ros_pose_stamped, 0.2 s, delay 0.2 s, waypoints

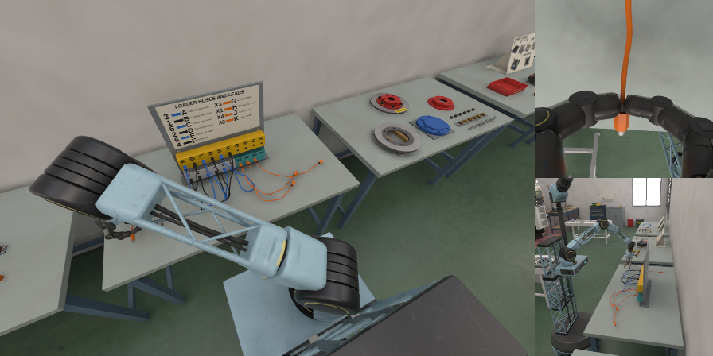R 576 555 78, -16 -7 -98, 9 -99 5, 1, tips 0 -14 158, 30 119 162, 0 10 161, -30 116 164. Base. Camera 9 173 914, 57 -26 -78, -41 -91 0
pose: {position: {x: 0.5757, y: 0.5552, z: 0.0780}, orientation: {x: 0.995, y: 0.044, z: -0.082, w: 0.031}}
gripper: {position: 0.0010}
thumb: {thumb_x: 0.0000, thumb_y: -0.0144, thumb_z: 0.1581}
index: {index_x: 0.0303, index_y: 0.1186, index_z: 0.1623}
middle: {middle_x: 0.0000, middle_y: 0.0098, middle_z: 0.1606}
ring: {ring_x: -0.0303, ring_y: 0.1156, ring_z: 0.1641}
base: {forward: 0.0000, left: 0.0000, turn_left: 0.000}

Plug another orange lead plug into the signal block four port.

pose: {position: {x: 0.5818, y: 0.5536, z: 0.2031}, orientation: {x: 0.975, y: 0.180, z: -0.108, w: 0.070}}
gripper: {position: 0.0000}
thumb: {thumb_x: 0.0000, thumb_y: -0.0093, thumb_z: 0.1560}
index: {index_x: 0.0303, index_y: 0.1182, index_z: 0.1618}
middle: {middle_x: 0.0000, middle_y: 0.0027, middle_z: 0.1566}
ring: {ring_x: -0.0303, ring_y: 0.1153, ring_z: 0.1643}
base: {forward: -0.0001, left: 0.0000, turn_left: 0.000}
